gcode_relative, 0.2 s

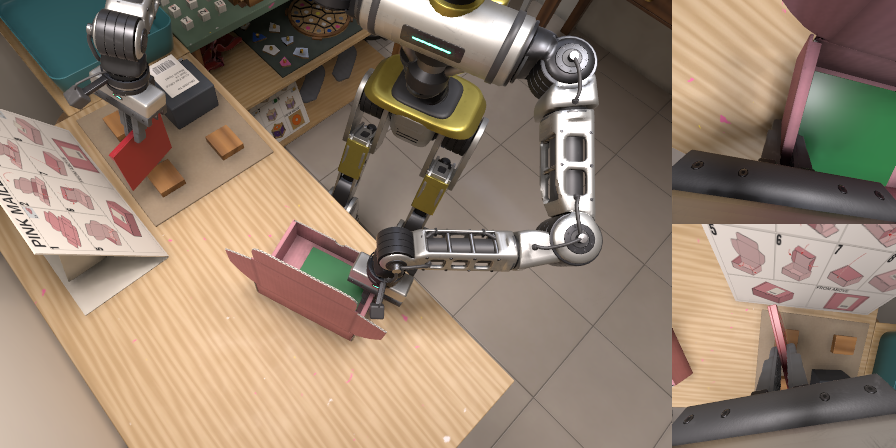R 466 -411 224, 18 -13 -98, -4 -99 12, 10. L 477 102 18, 17 0 -99, 1 -100 0, 9. Base. Camera 769 105 920, -41 -14 -90, -46 89 7

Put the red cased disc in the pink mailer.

T1 G91 G1 X8.9 Y42.1 Z6.3 A7.1 B-0.9 C1.5 S7.2
T2 G91 G1 X0.0 Y0.0 Z0.0 A0.0 B0.0 C0.0 S7.4
